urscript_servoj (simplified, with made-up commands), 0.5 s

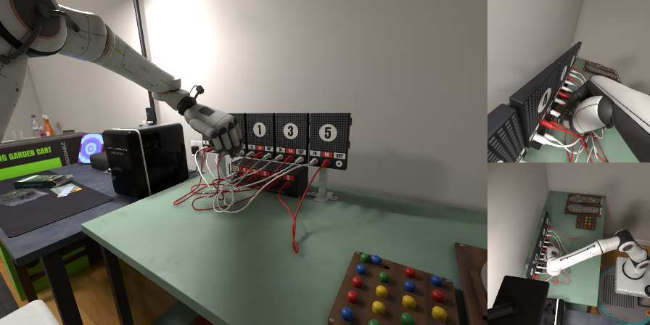R joints -25 27 81 -76 96 105, 712 92 911, 36 -7 -93, 0 -100 8, 0, tips 32 56 178, 30 71 173, 9 62 105, -14 57 94, -30 56 85. Torso joints 328. Base. Camera 131 -386 1097, 77 58 -28, 59 -81 -6
servoj([-0.4425, 0.4665, 1.4067, -1.3301, 1.6674, 1.8266])
rq_move(255)
set_thumb([0.032, 0.056, 0.178])
set_index([0.030, 0.071, 0.173])
set_middle([0.009, 0.062, 0.105])
set_ring([-0.014, 0.057, 0.094])
set_little([-0.030, 0.056, 0.085])
set_torso([0.328])
set_base([0.000, 0.000, 0.0000])

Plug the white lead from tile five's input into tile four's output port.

servoj([-0.4410, 0.4706, 1.4034, -1.3306, 1.6651, 1.8268])
set_thumb([0.032, 0.060, 0.175])
set_index([0.029, 0.065, 0.170])
set_middle([0.009, 0.061, 0.105])
set_ring([-0.014, 0.056, 0.094])
